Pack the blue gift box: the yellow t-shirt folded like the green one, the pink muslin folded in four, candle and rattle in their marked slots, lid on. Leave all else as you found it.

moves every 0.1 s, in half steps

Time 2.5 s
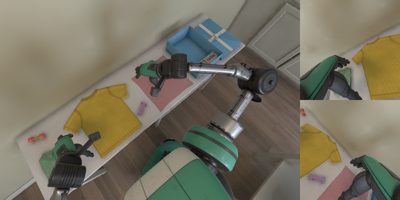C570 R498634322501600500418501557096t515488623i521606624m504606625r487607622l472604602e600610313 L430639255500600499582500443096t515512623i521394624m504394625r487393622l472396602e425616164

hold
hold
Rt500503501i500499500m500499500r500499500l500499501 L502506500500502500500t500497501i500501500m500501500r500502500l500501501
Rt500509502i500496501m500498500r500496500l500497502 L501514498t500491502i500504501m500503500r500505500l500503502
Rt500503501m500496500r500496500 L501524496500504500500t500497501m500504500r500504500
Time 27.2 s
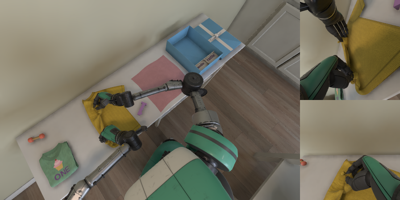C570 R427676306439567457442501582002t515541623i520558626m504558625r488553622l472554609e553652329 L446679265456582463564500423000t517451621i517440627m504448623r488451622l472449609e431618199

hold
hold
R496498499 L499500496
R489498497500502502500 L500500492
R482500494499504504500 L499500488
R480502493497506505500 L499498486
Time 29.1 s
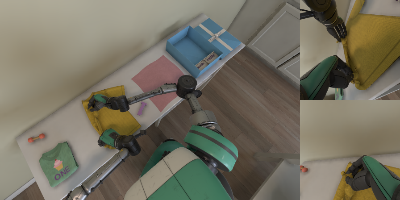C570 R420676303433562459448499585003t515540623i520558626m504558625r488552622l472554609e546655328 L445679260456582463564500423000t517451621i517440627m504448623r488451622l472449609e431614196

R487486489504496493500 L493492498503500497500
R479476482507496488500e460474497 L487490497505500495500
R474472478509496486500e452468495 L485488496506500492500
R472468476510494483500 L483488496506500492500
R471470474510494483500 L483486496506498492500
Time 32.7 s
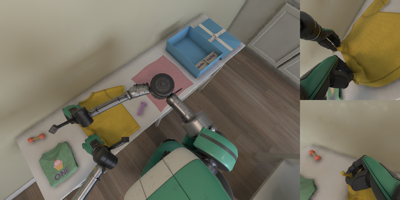C570 R400670286466589471436500577003t515540623i520558626m504558625r488553622l472554609e511624313 L433676256473594478564500423000t517451621i517440627m504448624r488451622l472449609e424618172

R520492524489502515500 L511496510494500508500
R525492527486502518500 L513494511492500508500
R525492527484502518500 L515494511492500510500
R525494527486504518500 L515494511492500510500e511482536
R523492527486504518500 L513494509492500510500
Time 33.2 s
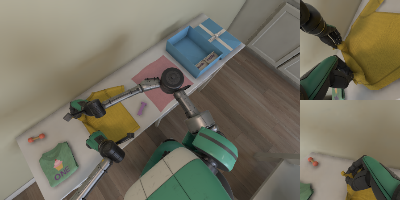C570 R405667292452579462438500579003t515540623i520558626m504558625r488553622l472554609e522627321 L436674258465589471564500423000t517451621i517440627m504448624r488451622l472449609e426615180

R523496527486502518500e550516527 L513496509492500508500
R522500523486502520500e547516524 L513500509492500508500
R524504521486502520500 L513504509492500510500
R523508519486500518500 L512504507492500510500
R522506521486500518500 L510502508494500508500
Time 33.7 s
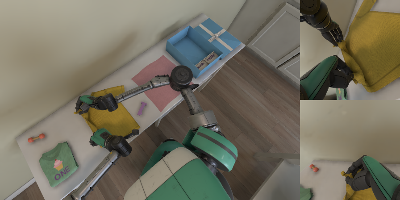C570 R410667297440566455439500579003t515540623i520558626m504558625r488553622l472554609e534633327 L438674260459585466564500423000t517451621i517440627m504448624r488451622l472449609e429613188

R522508521486502518500 L512502507494500508500
R521510520486502520500t501513495 L512504507492502508500
R521510518486500520500 L512506507492500510500
R521514518486500520500 L510508508494500510500
R520514516486502518500 L510510508494500508500
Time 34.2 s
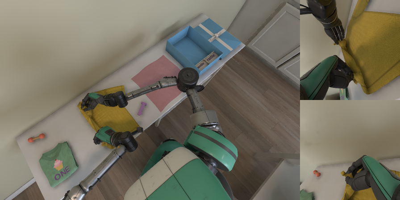C570 R415669302430548448440499580003t515540623i520558626m504558625r488553622l472554609e544642330 L441676262452578461564501423000t517451621i517440627m504448624r488451622l472449609e432613196

R520518514486502518500 L510510508494500508500
R518518514486502520500 L510508508494500508500
R516518515488502517500 L510508506496500507500
R513512509489500513500 L507506504495500505500
R508506506494500508500 L503504503
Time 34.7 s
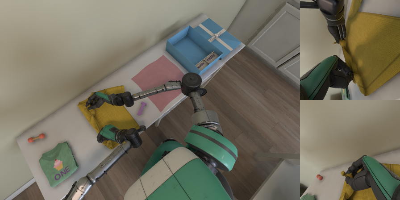C570 R418672305423532444441500581003t515540623i520558626m504558625r488553622l472554609e552652329 L443678264448574457564500423000t517451621i517440627m504448624r488451622l472449609e434613202

R505502503497500505500
hold
hold
R500500498
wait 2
R505500503
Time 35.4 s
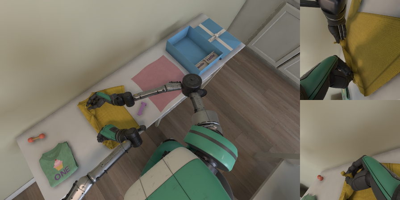C570 R419673305423531444441500581003t515540623i520558626m504558625r488553622l472554609e553654329 L443678264448574457564500423000t517451621i517440627m504448624r488451622l472449609e435614203

R509502504499502502500t501508497i500493497m500498499r500502500l500502500
R514502507497502503500t500499500i501499499m500501500r500506500l500506500
R516502508497500505500t500494501i501502499m500503500r500508500l501506500
R519500512499500502500t499489501i500506500m500507500r500510500l500510500
R522502513t499492501i500504500m500503500r500504500l500505500
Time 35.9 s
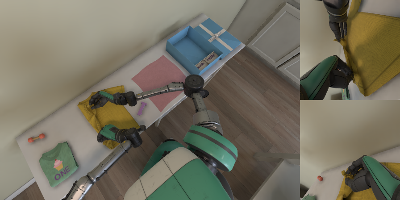C570 R422673307422528444442500581012t515534624i521560625m504561625r488561622l472562609e557656329 L443678264448574457564500423000t517451621i517440627m504448623r488451622l472449609e435614203

R522498515t500491501i500507501m500506501r500507500l500508500
R524498515t500497500i500503500m500502500r500503500l500504500
R525496517t500494500i500507500m500507500r500507500l500507500e523482503
R528494520501500498500t500499500i500501500m500502500r500502500l500502500
R530490523504500493500t500494500i500506500m500506500r500506500l500506500
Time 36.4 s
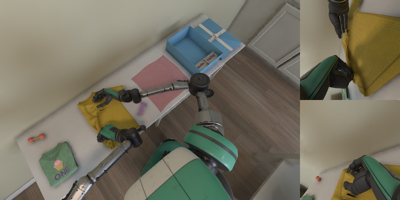C570 R428673312422529445442500582028t515525624i521569625m504568625r488569622l472571609e563652329 L443678264448574457564500423000t517451621i517440627m504448623r488451622l472449609e435613203

R530488523508500490500t500498500i500502500m500502500r500502500l500502500 L501500498
R530482523511500487500t500493500i500507500m500507500r500507500l500507500
R528480524513500485500t500498500i500502500m500502500r500502500l500502500
R526476522512500481500t500493500i500506500m500506500r500506500l500506500
R523476517512500481500t500494500i500505500m500506500r500505500l500505500
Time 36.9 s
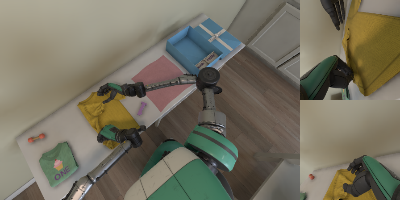C570 R435669318426543448442500582040t515520624i521575625m504574625r488575622l472577609e569640330 L443678264448574457564500423000t517451621i517440627m504448623r488451622l472449609e435613203

R514484509509500487500m500505500
hold
Ri500501500
hold
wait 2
R500498500
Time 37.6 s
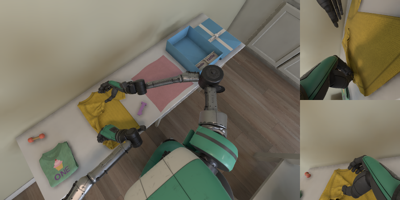C570 R437668319429549450442500582050t515514624i521579625m504579625r488579622l472581609e570637330 L443678264448574457564500423000t517451621i517440627m504448623r488451622l472449609e435613203

R500498500
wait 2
R501498498 L508500500499500502500
L516502498497500505500
L522504497495502505500
L524506496t502478488
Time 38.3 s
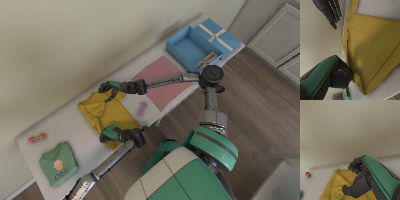C570 R437668319429549450442500582050t515514624i521579625m504579625r488579622l472581609e570637330 L446678264446571455563500423000t517451621i517440627m504448623r488451622l472449609e436614205

L520506499499500502500t501486493i502520493m500503499r499498500l500498500
L519504502t499501500i503511496m500498501r499494500l500495500
L517504504500500498500t498515503i503500498m500491501r500487501l500489500
L518502508501500496500t496513503i502504498m500495501r500494500l500495500
L519502512505500495500t496517503i501496499m500491501r500492500l500492500
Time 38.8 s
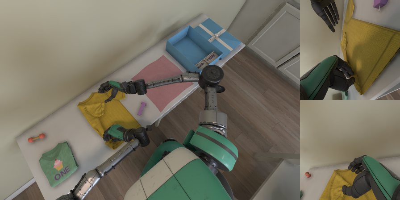C570 R437668319429549450442500582050t515514624i521579625m504579625r488579622l472581609e570637330 L450679265446572456564500423006t515463624i521442625m504442625r487441622l472441609e438615208

L520500514507500494500t499507501i501497500m500497501r500497499l500496500
L520498516508500492500t500508500i500492500m500492500r500492500l500492500e503502505
L523498517509500487500t501501500i500498500m500498500r500498500l500497500e503500503
L523496519511500485500t500505500i500493500m500494500r500494500l500493500
R500500500 L526494521514500482500t500502500i500497500m500498500r500498500l500497500
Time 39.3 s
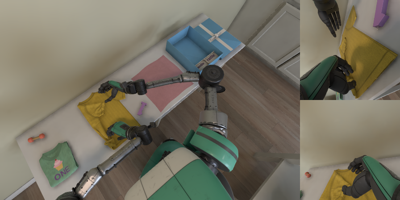C570 R437668319429549450442500582050t515514624i521579625m504579625r488579622l472581609e570637330 L456679269454580462564500423024t515472624i521434625m504434625r487433622l472431609e439616210

L526486522518500479500t500507500i500492500m500493500r500493500l500492500
L528482520519500477500t500502500i500498500m500498500r500498500l500498500
L525476519521500474500t500507500i500494500m500494500r500494500l500494500
L523474517521500474500t500507500i500494500m500494500r500494500l500494500
L511482510513500485500
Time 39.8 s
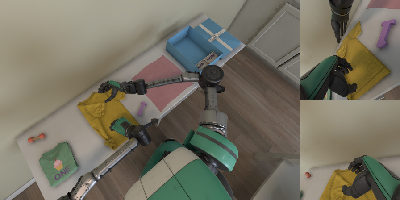C570 R437668319429549450442500582050t515514624i521579625m504579625r488579622l472581609e570637330 L463675275471593476564500423041t515481624i521425625m504425625r487425622l473423610e435618206

L505492503
hold
hold
hold
L495490495505502495500
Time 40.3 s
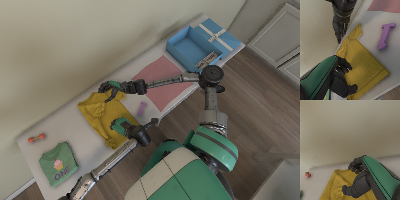C570 R437668319429549450442500582050t515514624i521579625m504579625r488579622l472581609e570637330 L463675275472593477563500423044t515483624i521424625m504424625r487424622l473421610e435618205

L488480493508506490500
L480468486513510485500
L475464481514512480500e466500426
L463472474512518481500
L454484470509522486500
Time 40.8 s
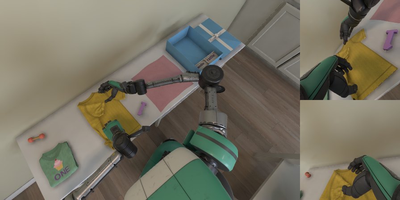C570 R437668319429549450442500582050t515514624i521579625m504579625r488579622l472581609e570637330 L457668271484598489554500416044t515483624i521424625m504424625r487424622l473421610e428619190

L444494466505526488500
L441498467503528489500
L440498465503528489500
L440500465505528488500e495522404
L440498465506528490500e501522409
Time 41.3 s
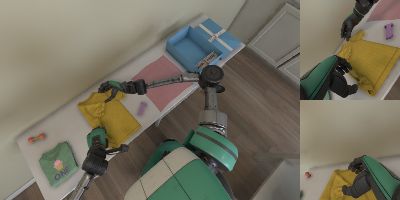C570 R437668319429549450442500582050t515514624i521579625m504579625r488579622l472581609e570637330 L443668263492600496532499405044t515483624i521424625m504424625r487424622l473421610e422626166

L438500466504528491500e505522419
L440500465503528489500
L441500467503526489500
L453500474502522493500
L467500481501516496500
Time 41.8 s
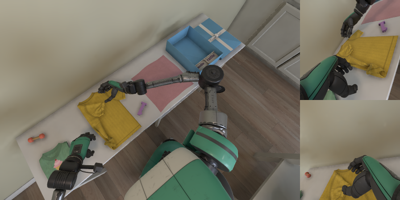C570 R437668319429549450442500582050t515514624i521579625m504579625r488579622l472581609e570637330 L430668256499600500511500401044t515483624i521424625m504424625r487424622l473421610e424631149

L483498490501508498500
hold
hold
hold
B500503497
B500510487
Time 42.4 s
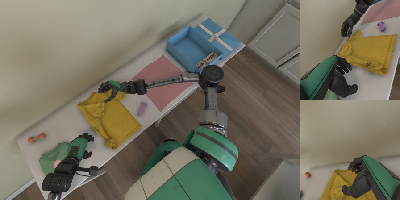C570 R437668319428549450442500582050t515514624i521579625m504579625r488579622l472581609e570637330 L428668255500600501509501400044t515483624i521424625m504424625r487424622l473421610e424632147

B501521472
B501533456
L497500497 B502543443
B503551433
B504556426
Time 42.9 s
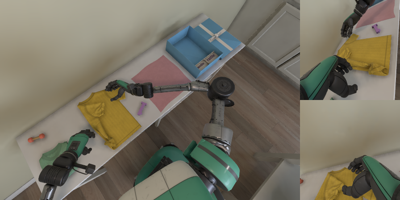C570 R447667321421549462456500590050t515514624i521579625m504579625r488579622l472581609e580637312 L428668260500600501493501400044t515483624i521424625m504424625r487424622l473421610e407632154

B505559422
B505559421
B505557424
B503552431
B503545440
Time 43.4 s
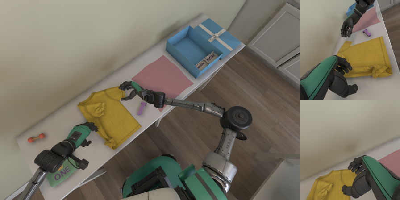C570 R463667322414549484481500598050t515514624i521579625m504579625r488579622l472581609e589637278 L428668268501600501467501406044t515483624i521424625m504424625r487424622l473421610e381632172

B502536452
B501525466
B500513482
hold
hold
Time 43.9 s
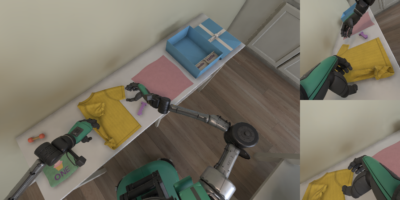C570 R469667322413549493492500600050t515514624i521579625m504579625r488579622l472581609e590637265 L429668271501600501457501410044t515483624i521424625m504424625r487424622l473421610e372632181

hold
hold
hold
hold
hold
